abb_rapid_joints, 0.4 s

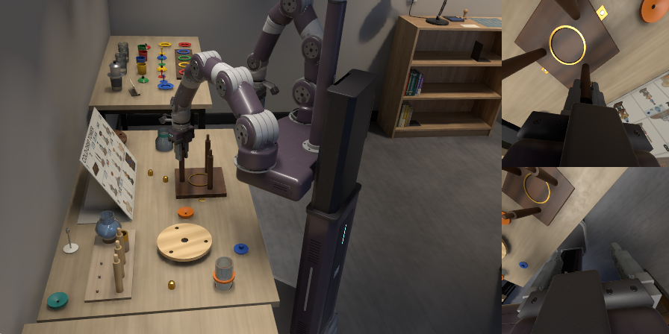R joints 5 -4 30 131 0 23 -8, 289 -211 292, 0 0 -100, 5 -100 0, 94. L joints -24 52 24 69 0 34 -167, 490 -5 139, 1 0 -100, 21 98 0, 21. Torso joints 742. Base. Camera -521 1299 1103, 40 -75 -52, -86 -50 6
T_ROB_R: MoveAbsJ [5.5,-3.7,29.7,130.8,-0.1,23.2,-8.3], vmax, fine, tool0;
T_ROB_R: g_MoveTo 94.0;
T_ROB_L: MoveAbsJ [-24.4,52.1,24.1,69.4,-0.2,34.0,-167.3], vmax, fine, tool0;
T_ROB_L: g_MoveTo 20.7;
Set_torso [742.1];
Set_base [0.0,0.0,0.0];

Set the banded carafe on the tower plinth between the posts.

T_ROB_R: MoveAbsJ [6.8,-2.3,29.9,129.5,0.0,23.0,-8.7], vmax, fine, tool0;
T_ROB_R: g_MoveTo 78.0;
T_ROB_L: MoveAbsJ [-24.4,51.5,24.0,69.7,-0.2,34.5,-167.8], vmax, fine, tool0;
T_ROB_L: g_MoveTo 33.7;
Set_base [0.0,-0.1,0.0];
